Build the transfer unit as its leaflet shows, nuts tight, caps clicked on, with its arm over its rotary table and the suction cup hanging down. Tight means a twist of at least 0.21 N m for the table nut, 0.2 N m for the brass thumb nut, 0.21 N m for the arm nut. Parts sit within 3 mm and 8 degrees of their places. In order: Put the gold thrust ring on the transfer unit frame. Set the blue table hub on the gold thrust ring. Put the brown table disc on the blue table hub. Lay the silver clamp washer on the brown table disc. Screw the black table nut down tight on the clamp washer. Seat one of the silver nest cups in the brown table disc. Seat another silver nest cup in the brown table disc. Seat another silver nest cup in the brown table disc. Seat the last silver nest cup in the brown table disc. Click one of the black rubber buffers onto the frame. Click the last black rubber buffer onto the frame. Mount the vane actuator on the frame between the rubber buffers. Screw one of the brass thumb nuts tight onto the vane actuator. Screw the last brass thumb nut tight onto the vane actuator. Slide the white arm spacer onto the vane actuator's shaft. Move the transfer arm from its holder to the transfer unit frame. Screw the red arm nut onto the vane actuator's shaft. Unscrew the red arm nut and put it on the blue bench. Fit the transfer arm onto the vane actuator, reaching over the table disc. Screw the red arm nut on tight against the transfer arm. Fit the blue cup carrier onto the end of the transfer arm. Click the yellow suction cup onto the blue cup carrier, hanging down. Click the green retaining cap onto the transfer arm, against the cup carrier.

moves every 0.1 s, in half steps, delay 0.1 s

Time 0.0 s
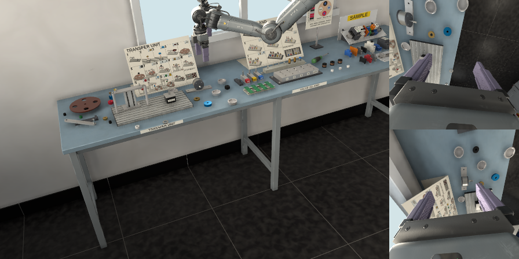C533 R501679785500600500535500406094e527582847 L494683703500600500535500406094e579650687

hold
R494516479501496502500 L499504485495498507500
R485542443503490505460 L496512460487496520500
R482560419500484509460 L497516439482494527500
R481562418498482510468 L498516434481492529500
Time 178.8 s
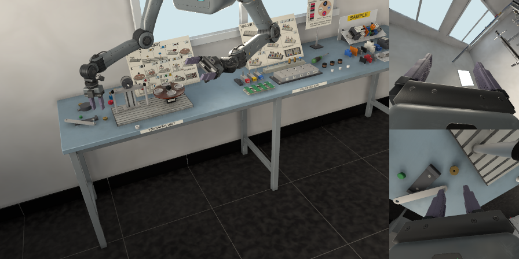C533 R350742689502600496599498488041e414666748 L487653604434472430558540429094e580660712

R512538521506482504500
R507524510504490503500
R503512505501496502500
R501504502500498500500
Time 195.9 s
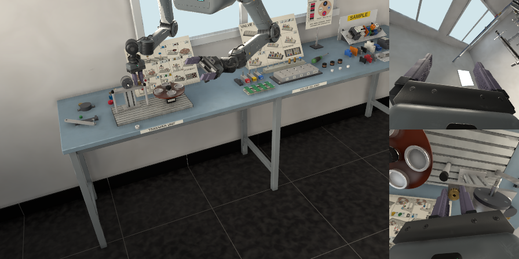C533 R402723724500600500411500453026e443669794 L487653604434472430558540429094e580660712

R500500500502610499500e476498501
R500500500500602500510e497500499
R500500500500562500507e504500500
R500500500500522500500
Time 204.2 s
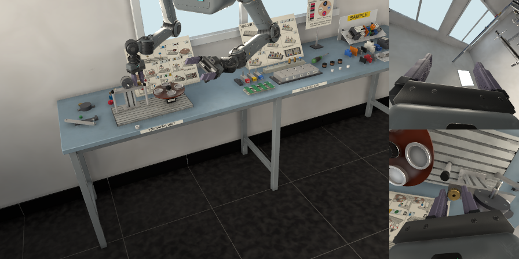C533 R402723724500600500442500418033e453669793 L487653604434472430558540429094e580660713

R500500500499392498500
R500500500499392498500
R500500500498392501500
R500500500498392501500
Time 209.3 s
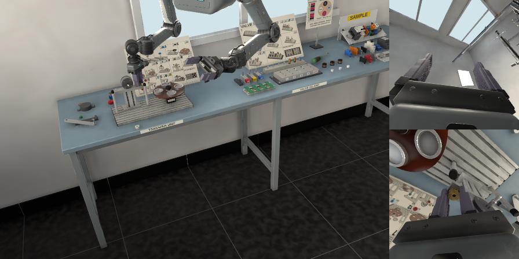C533 R402723724500600500438500422026e448669794 L487653604434472430558540429094e580660713

R500500500500608500500
R500500500500608500500
R500500500502608499500e474498502
R500500500502602499510e494500501
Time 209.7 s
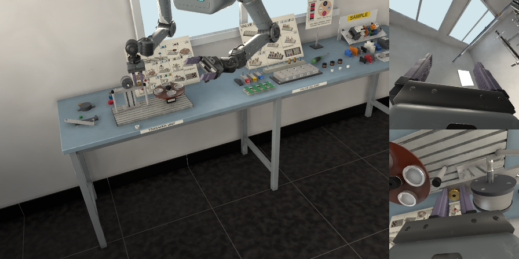C533 R402723724500600500400500493026e441669794 L487653604434472430558540429094e580660712

R500500500500564500507
hold
hold
R500500500500492500500
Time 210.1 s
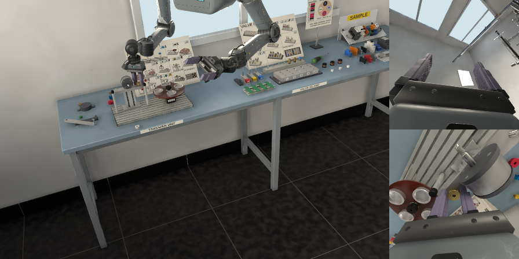C533 R402723724500600500405500531036e442669794 L487653604434472430558540429094e580660713

R500500500500454500500
R500500500500412500500
R500500500500394500500
R500500500500392500500
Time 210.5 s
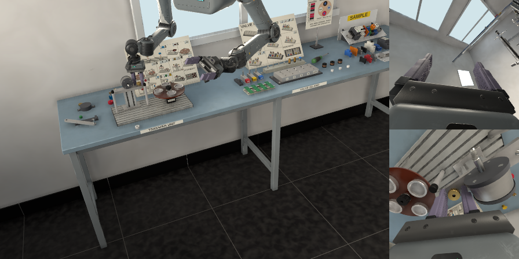C533 R402723724500600500401500487033e447669794 L487653604434472430558540429094e580660713

R500500500500392500500
R500500500500392500500
R500500500499392498500
R500500500499392498500
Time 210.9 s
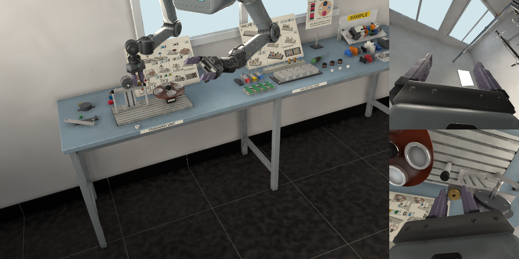C533 R402723724500600500442500418033e454669792 L487653604434472430558540429094e580660713

R500500500500392500500
R500500500498392501500
R500500500498392501500
R502500499500392500500
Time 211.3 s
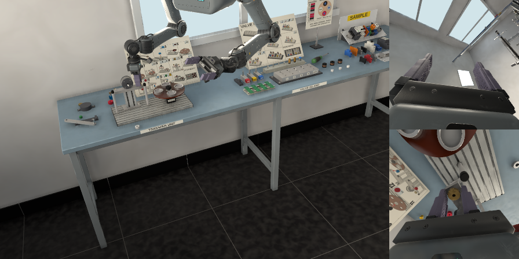C533 R402723724500600500521500402033e461669790 L487653604434472430558540429094e580660712

R500500500500392500500
R500500500500392500500
R500500500500392500500
R500500500500392500500
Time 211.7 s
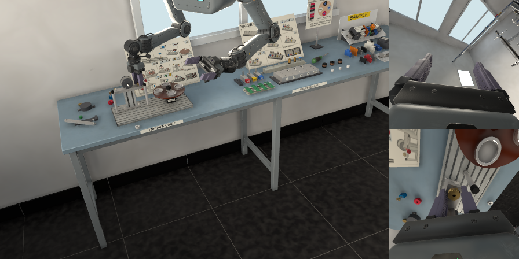C533 R402723724500600500586500450033e466669787 L487653604434472430558540429094e580660713

R499500498500392500500
R499500498500392500500
R500500500499392498500
R501500502499392498500
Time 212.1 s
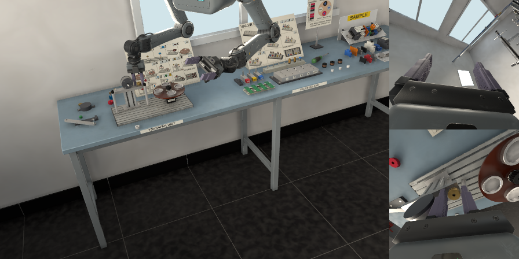C533 R402723723500600500595500530033e471669782 L487653604434472430558540429094e580660713

R500500500500392500500
R500500500500392500500
R500500500500392500500
R500500500498392501500e506500486
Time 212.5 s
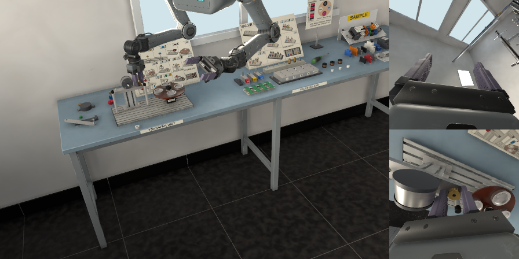C533 R402723724500600500543500590033e473669776 L487653604434472430558540429094e580660713

R500500500500392500500e501500497
R500500500500400500500e499500498
R500500500499438498500
R500500500499478498500
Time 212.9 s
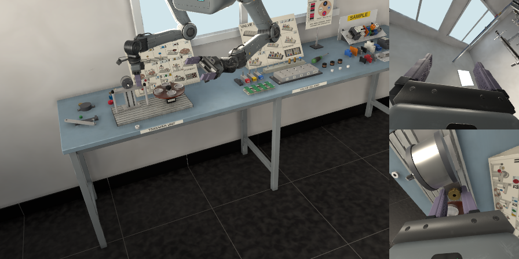C533 R402723724500600500469500595033e474669775 L487653604434472430558540429094e580660713

hold
R500500500500500500467
hold
hold
hold
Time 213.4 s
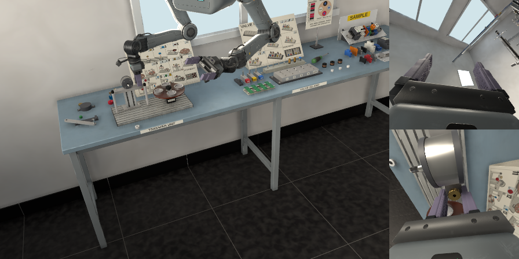C533 R402723724501600500465500594033e474669774 L487653604434472430558540429094e580660712

hold
hold
hold
hold
R499500498500544500500
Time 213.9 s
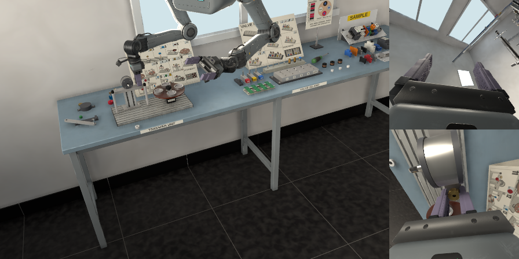C533 R402723724501600500465500594026e474669774 L487653604434472430558540429094e580660712

R499500498501588502500e488500535
R499500498501604502500
R499500498500606500500
R499500498500604500500
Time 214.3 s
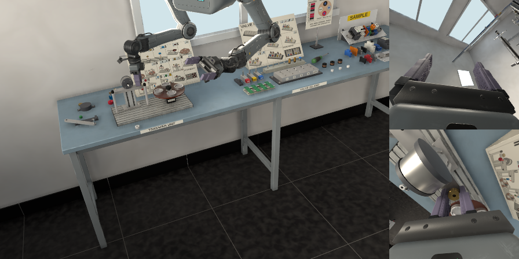C533 R402723724500600500527500596026e472669780 L487654604434472430558540429094e580660713

R499500498500604500500
R499500498502604499500
R500500500502604499500
R500500500502604499500
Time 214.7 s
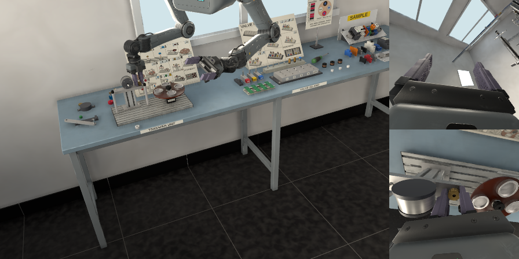C533 R402723724500600500587500548026e469669785 L487654604434472430558540429094e580660713

R500500500502604499500
R499500498500604500500
R499500498500604500500
R500500500502604499500e465500520
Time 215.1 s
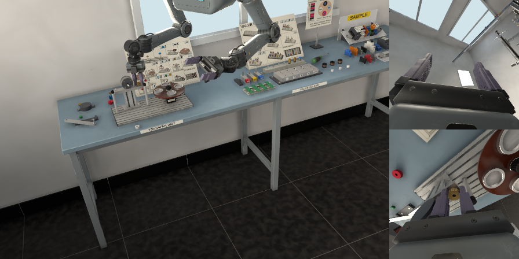C533 R402723724500600500596500472026e464669788 L487653604434472430558540429094e580660713

R500500500502604499500
R500500500501604502500
R500500500501604502500
R500500500500604500500
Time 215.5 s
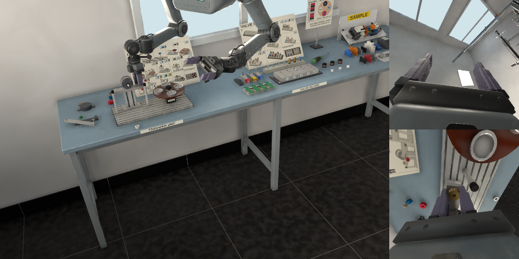C533 R402723724500600500547500412026e457669792 L487653604434472430558540429094e580660712

R500500500502604499500
R500500500502604499500
R500500500500604500500
R500500500500604500500
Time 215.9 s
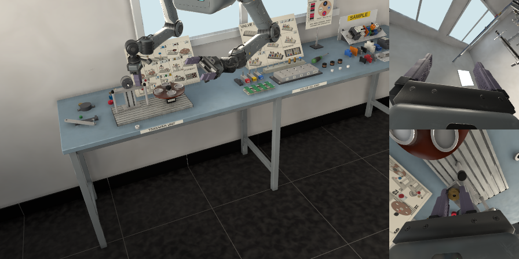C533 R402723724500600500469500405026e451669793 L487653604434472430558540429094e580660712

R500500500500602500500
R500500500502590499500
R500500500502576499500
R500500500500560500500
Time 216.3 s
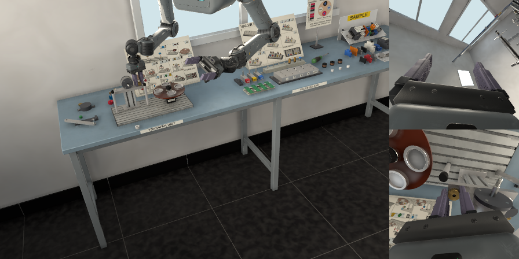C533 R402723724500600500414500448026e445669794 L487653604434472430558540429094e580660713

R500500500500544500500
R500500500500522500500
hold
R500500500500502500500
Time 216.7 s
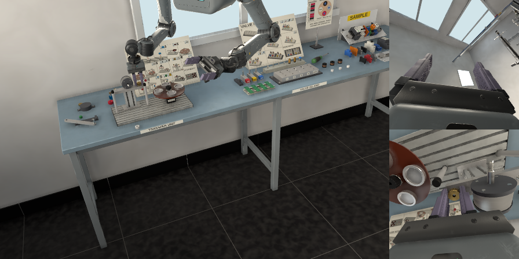C533 R402723724500600500404500472026e443669794 L487653604434472430558540429094e580660713

hold
hold
R500500500500526500500
R500500500500546500500e492500502
R500500500502534499500e499500503
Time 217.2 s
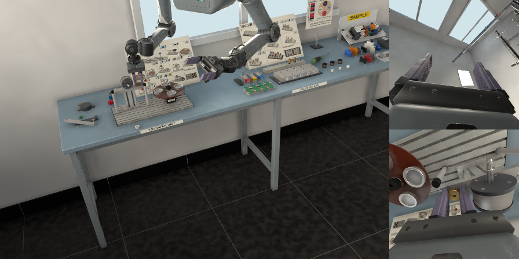C533 R402723724500600500401500485026e442669794 L487653604434472430558540429094e580660712

R500500500500514500500
hold
hold
R500500500500528500500
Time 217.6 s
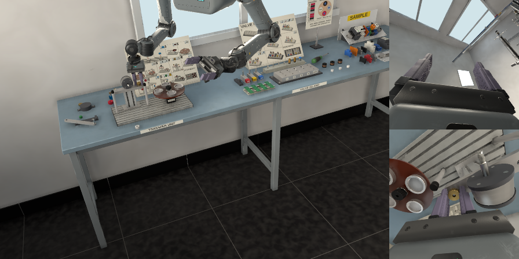C533 R402723724500600500400500495025e443669794 L487653604434472430558540429094e580660713

R500500500500548500500
R500500500502536499500
Re496498502
R500500500500504500500
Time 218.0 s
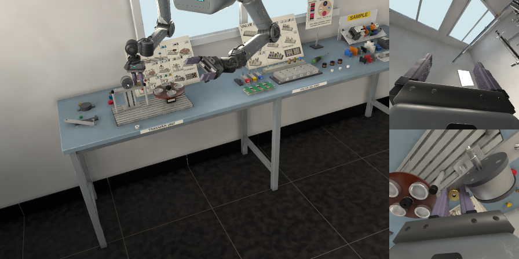C533 R402723724501600500401501517026e441669794 L487653604434472430558540429094e580660713

hold
R500500500500502500510
R500500500500502500507
hold
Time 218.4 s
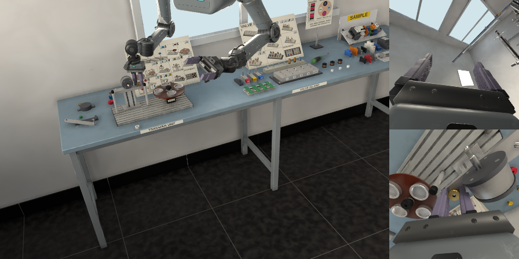C533 R402723724500600500402500518026e442669794 L487653604434472430558540429094e580660712

hold
hold
hold
R499476498
R499452498
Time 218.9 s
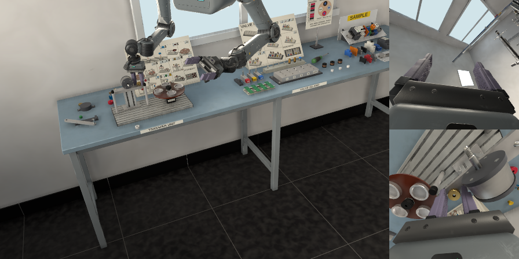C533 R402723724501600500402501519033e439668795 L487653604434472430558540429094e580660712

R496442502
R497444499498498501500
R487450488494496505500
R472454476487492511508
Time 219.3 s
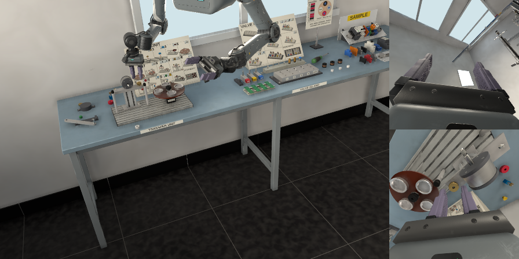C533 R401710723499600499402499518033e429664800 L487653604434472430558540429094e580660712

R453456463484488517500
R437462458483484520500
R421474463490480521500
R411488473501480520500
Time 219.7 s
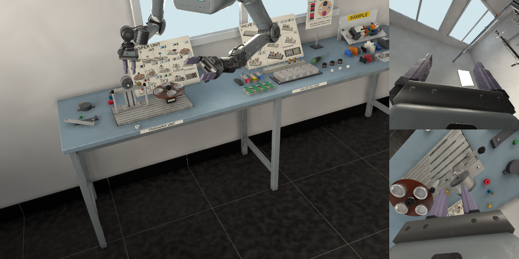C533 R389702715487598487401488508041e428667794 L487653604434472430558540429094e580660713

R402502482511480517500
R396512489518478513500
R398520497522476509500
R399522503522474505500
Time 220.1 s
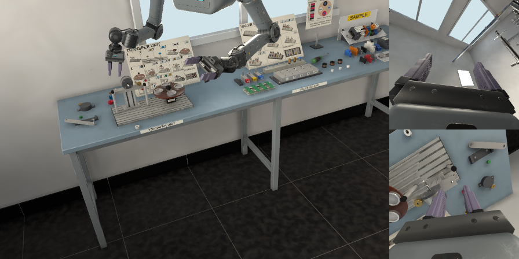C533 R368703712478597493403477490041e421668783 L487653604434472430558540429094e580660713

R400522510521474501500
R406518513519474497500
R425514515516478496500
R446510513513484498500
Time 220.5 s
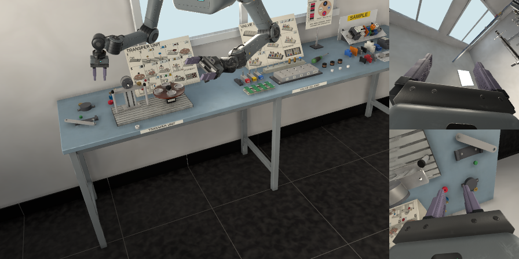C533 R347707714479598504407481468041e416668771 L487653604434472430558540429094e580660713

R467506510506490499500
R482504504502494499500
R494502501
R498500501501500502500
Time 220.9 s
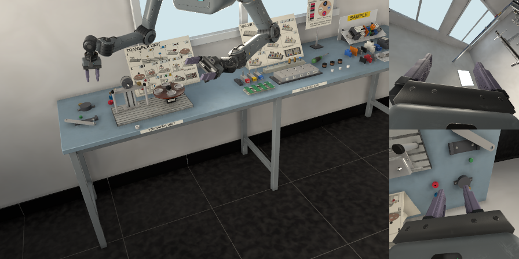C533 R340708715480598507409484461041e415668768 L487653604434472430558540429094e580660713

hold
hold
hold
R500508500e496508500 L500508500e500508500
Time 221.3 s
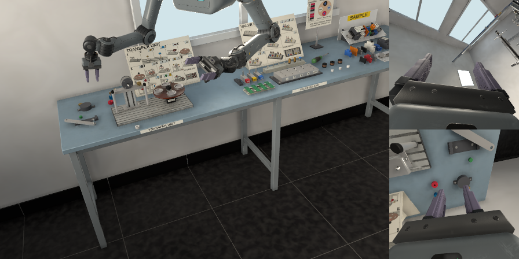C533 R340708715479598507410483461041e414668769 L487653604434472430558540429094e580660712

R500524500e496522500 L500524500e500524500
R500538500e499536498 L500538500e500538500
R500548500e503544496 L500548500e498542501
R500550500e504544496 L500550500e498542501
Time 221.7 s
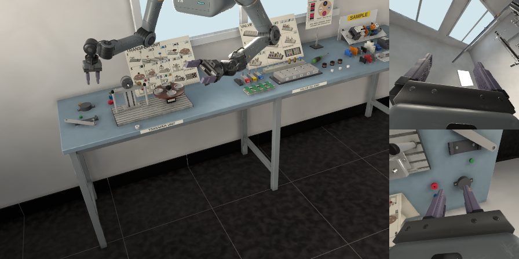C533 R340715715479598507410483461041e414674768 L487660604434472430558540429094e580667713

R500546500e504542498 L500546500e500540500
R502542499e502540499 L500542500e500540500
R502540499e500540500 L500540500e500540500
R500538500e498540501 L500538500e500540500
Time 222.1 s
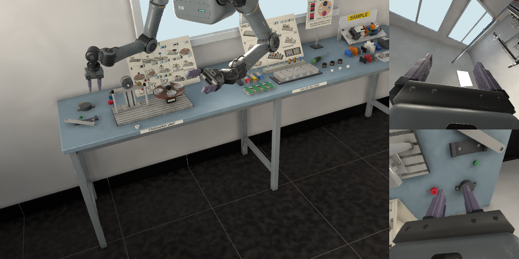C533 R340725715479597507410483461041e415684768 L487670604434472430558540429094e580676713

R500536500e496540502 L500534500e502540499
R500526500e492538506 L500526500e503540501
R500514500 L500514500
hold
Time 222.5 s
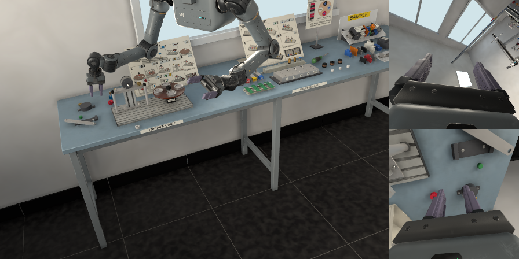C533 R340732715479598507409483461041e414691769 L487677604434472430558540429094e580684713

hold
hold
hold
R469514513503486496500
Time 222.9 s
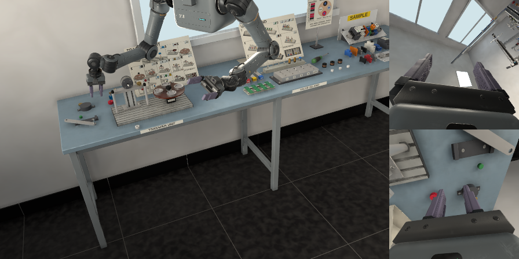C533 R340732715479598507410483461041e414691769 L487677604434472430558540429094e580683713

R440528528505470493500 L500500500
R435530530504466491500
R441528529502468490500
R444526530502468490500
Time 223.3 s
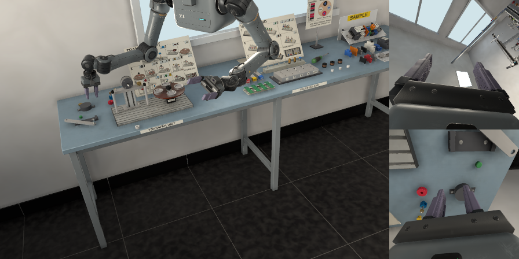C533 R329737721483598506419490443041e413690759 L487677604434472430558540429094e580683713

R443524533503468492500
R444520537501468493500
R449520537500466491500
R455518536499466489500
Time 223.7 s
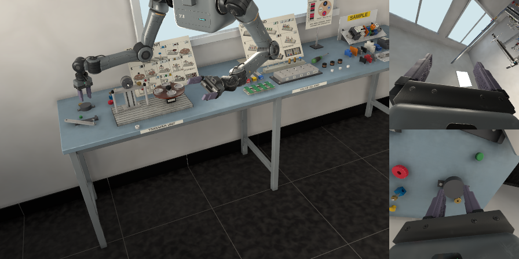C533 R316742728489599504434496425041e406686753 L487677604434472430558540429094e580683713

R457516535499468489500
R461518538498468492500
R465520538498470492500
R475520530498476492500
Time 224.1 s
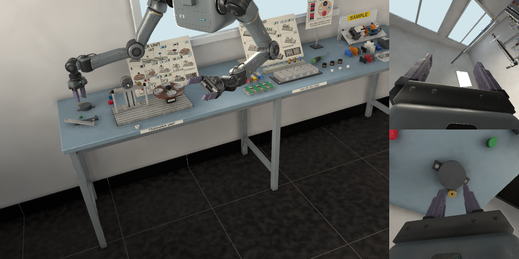C533 R307747736496600501455499411041e396679753 L487677604434472430558540429094e580683713

R484514521499482494500
R491510513499488498500
R496506506500494500500
hold
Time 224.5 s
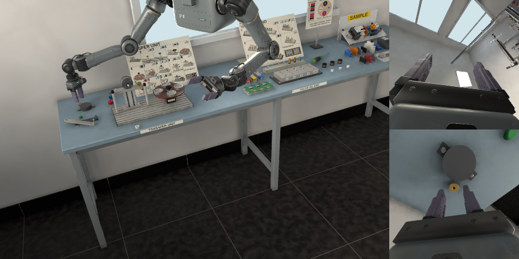C533 R304749740500600500467500406041e391676754 L487677604434472430558540429094e580683713

hold
hold
hold
R500516500500508500500
R498532501500514500500
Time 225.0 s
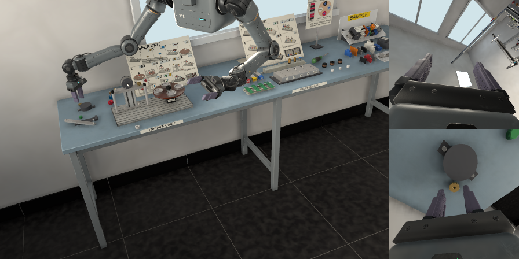C533 R304750740500600500466500406041e391676754 L487677604434472430558540429094e580683713

R498536501499512498500
R498530501500508500500
R500520500
R502512499
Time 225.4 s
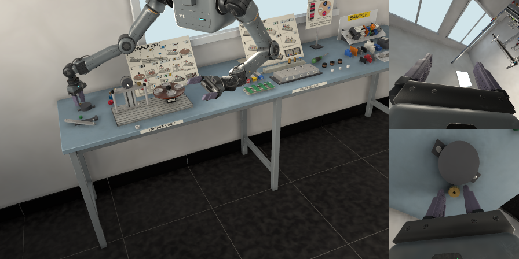C533 R304757740500600500459500409041e388673753 L487677604434472430558540429094e580683713

R500506500
hold
hold
R502500499500500500460
